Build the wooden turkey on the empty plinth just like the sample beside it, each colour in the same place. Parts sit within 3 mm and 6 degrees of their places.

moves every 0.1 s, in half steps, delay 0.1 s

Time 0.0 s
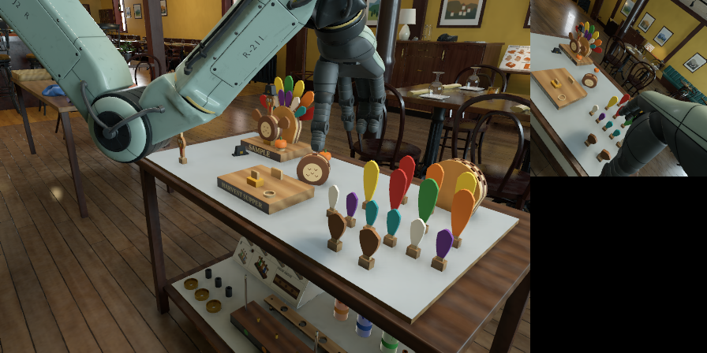C522 R531536391500600500557500582116t519487648i527625649m505626650r484626645e453532382

hold
B500500498
B500500492
B500500483
B500500474
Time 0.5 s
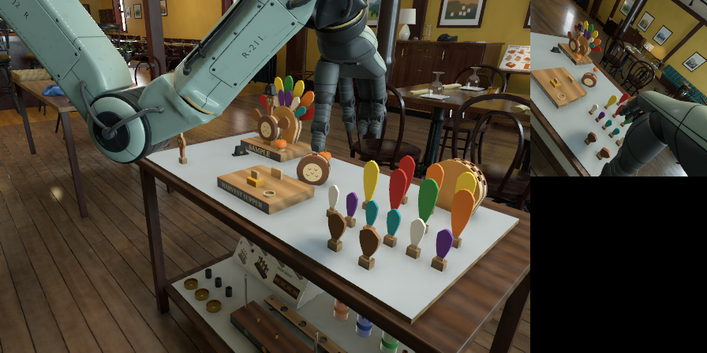C522 R531536389500600500558500581116t519487648i527625649m505626650r484626645e453532381

R500500498 B500500467
B500500460
R498500498 B500500454
B500500448
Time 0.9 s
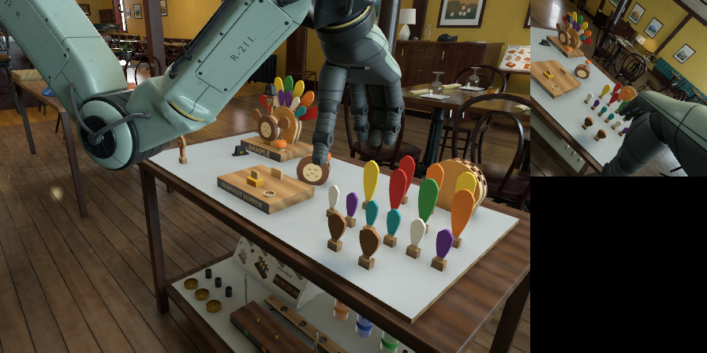C522 R531536372500600500567500574116t519487648i527625649m505626650r484626645e452532374

B500500444
B500500440
B500500437
B500500435
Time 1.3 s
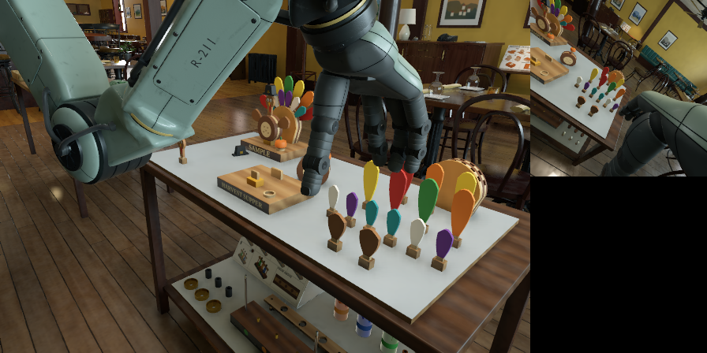C522 R526536346500600500579500561116t519487648i527625649m505626650r484626645e449532362

R500498498 B500500435
B500500436
B500500438
R500500502 B500500440
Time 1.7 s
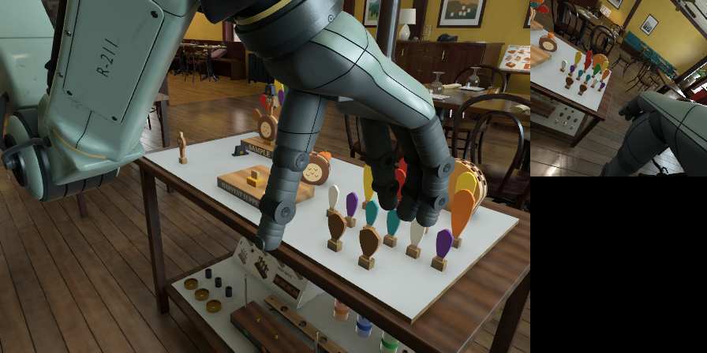C522 R516536317500600500590500544116t519487648i527625649m505626650r484626645e444531349

B500500443
B500500448
B500500454
B500500461
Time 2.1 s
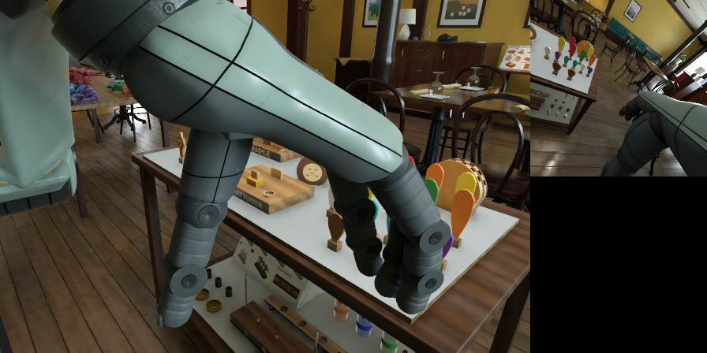C522 R503536295500600500596500528116t519487648i527625649m505626650r484626645e437531338

R502500502 B500500468
B500500475
B500500483
R502500502 B500500491
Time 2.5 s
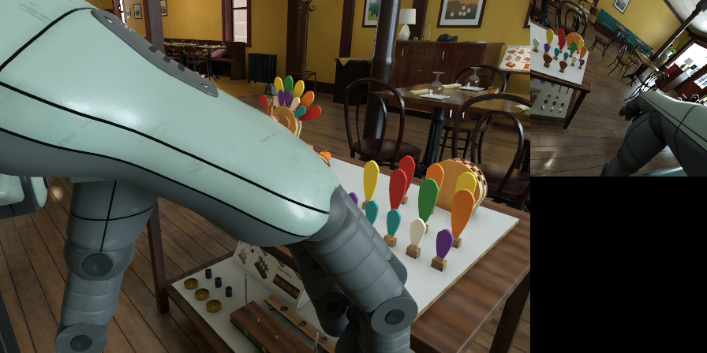C522 R494536284500600500598500519116t519487648i527625649m505626650r484626645e432531333

B504500498
B515500500
B529500501
B538500501
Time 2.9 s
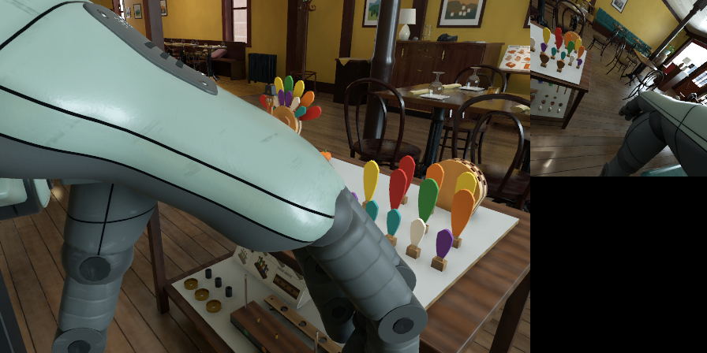C522 R497535284501600500598499518116t519487648i527625649m505626650r484626645e434532333

B539500500
B532500500
B519500500
hold
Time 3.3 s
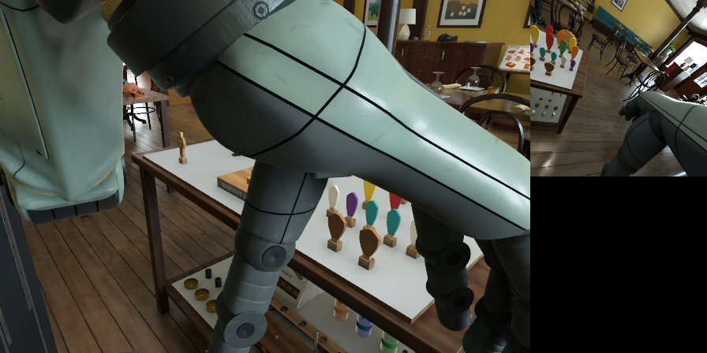C522 R514536287500600500598500518116t519487648i527625649m505626650r484626645e450532336

hold
hold
hold
hold
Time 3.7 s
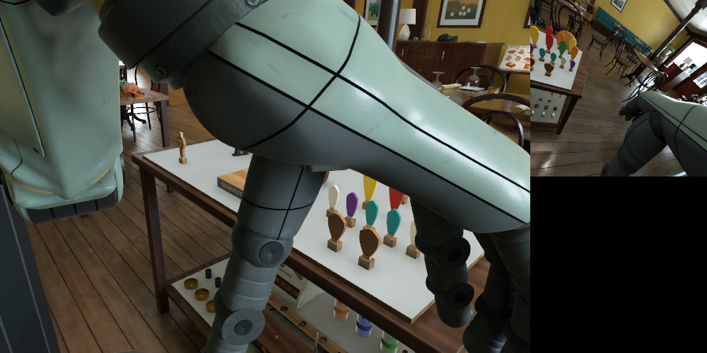C522 R513536287500600500598500518116t519487648i527625649m505626650r484626645e451532336

hold
hold
hold
Rr500498500
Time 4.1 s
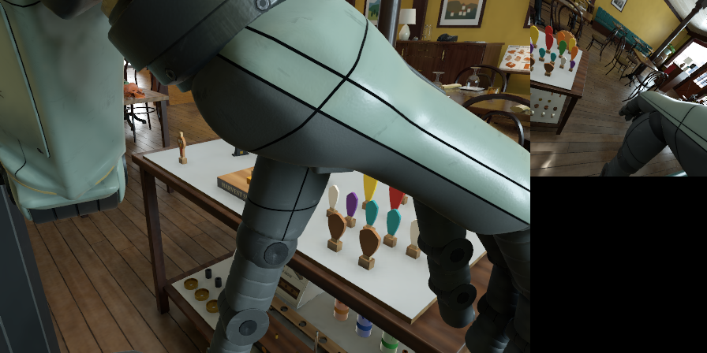C522 R513536287500600500598500518116t519487648i527625649m505626650r484626645e451532336

Ri502500500m501500500r500477500
Ri503500500m502500500r501439484
Rm503500500r502428448
Rr502453439
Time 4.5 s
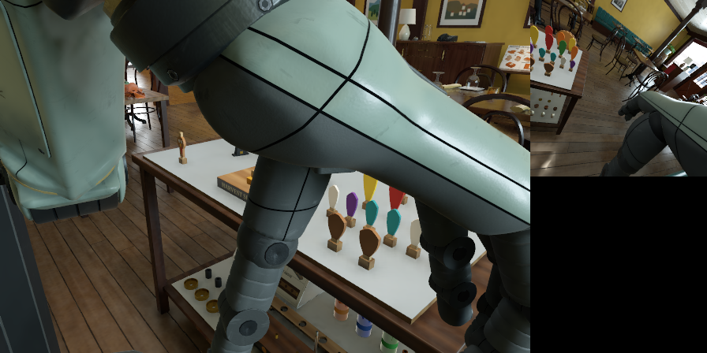C522 R514536287500600500598500518116t519487648i530625649m507626650r484578637e451532336

Rr502486455
Rr501498486
Rr501500495
R502500502t500502501i500496501m500498500
